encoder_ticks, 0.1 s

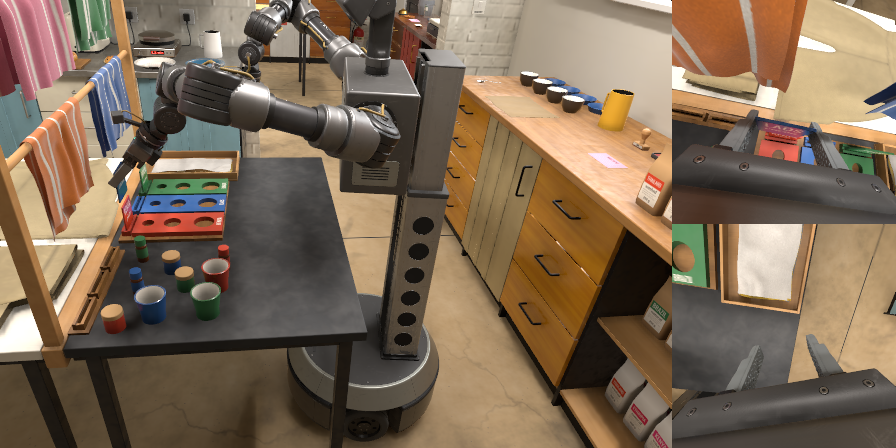R joints 129 40 -114 129 -72 18 -33, 441 -261 167, 10 1 -99, 49 -87 4, 61. L joints 114 28 -111 101 -68 -22 -12, 676 228 176, 66 8 -74, 13 -99 0, 70. Torso joints 627. Base. Camera 171 1295 722, -3 -85 -52, -100 0 5
3512,2502,748,3514,1228,2252,1675,61,3348,2365,781,3192,1273,1800,1911,70,627,0,0,2048

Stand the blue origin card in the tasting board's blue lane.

3514,2503,749,3513,1227,2255,1674,61,3344,2276,785,3140,1255,1815,1959,67,625,0,0,2048
